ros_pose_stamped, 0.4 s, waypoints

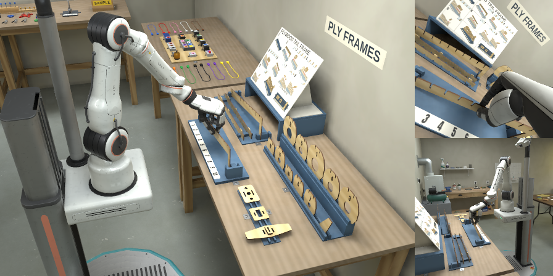R 503 235 101, 13 -8 -99, 99 -8 14, 0, tips 22 57 176, 23 76 178, 9 64 89, -14 61 80, -31 59 72. Base. Camera 101 -1164 1051, 21 80 -56, 97 -26 0
pose: {position: {x: 0.5032, y: 0.2351, z: 0.1008}, orientation: {x: 0.735, y: 0.674, z: 0.024, w: 0.074}}
gripper: {position: 0.0000}
thumb: {thumb_x: 0.0217, thumb_y: 0.0566, thumb_z: 0.1763}
index: {index_x: 0.0232, index_y: 0.0762, index_z: 0.1782}
middle: {middle_x: 0.0091, middle_y: 0.0642, middle_z: 0.0891}
ring: {ring_x: -0.0141, ring_y: 0.0607, ring_z: 0.0799}
little: {little_x: -0.0309, little_y: 0.0590, little_z: 0.0723}
base: {forward: 0.0000, left: 0.0000, turn_left: 0.000}

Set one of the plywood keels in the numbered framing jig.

pose: {position: {x: 0.5036, y: 0.2313, z: 0.0884}, orientation: {x: 0.737, y: 0.672, z: 0.041, w: 0.057}}
thumb: {thumb_x: 0.0243, thumb_y: 0.0705, thumb_z: 0.1718}
index: {index_x: 0.0252, index_y: 0.0622, index_z: 0.1726}
middle: {middle_x: 0.0090, middle_y: 0.0641, middle_z: 0.0889}
ring: {ring_x: -0.0145, ring_y: 0.0604, ring_z: 0.0800}
little: {little_x: -0.0302, little_y: 0.0586, little_z: 0.0727}
base: {forward: 0.0001, left: 0.0004, turn_left: 0.000}
